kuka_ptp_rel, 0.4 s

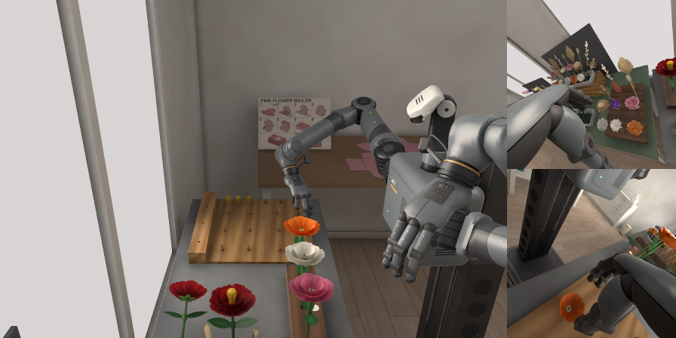R joints 69 108 -76 127 139 -69 -89, 374 -289 105, 1 1 -100, -35 94 0, 62, tips 17 8 124, 27 86 125, 6 86 124, -13 40 66. L joints 106 135 -58 103 -84 107 -155, 299 478 472, 0 0 -100, -82 -58 -1, 96, tips 17 13 122, 29 -106 123, 6 -107 125, -18 -107 121. Torso joints 583. Base. Camera 594 1067 910, -3 -91 -42, -100 4 -1

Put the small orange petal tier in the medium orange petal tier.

R: PTP_REL {A1 -0.51, A2 0.46, A3 -0.38, A4 -0.12, A5 -0.08, A6 0.09, A7 -1.03}
R: GRIP(61.6)
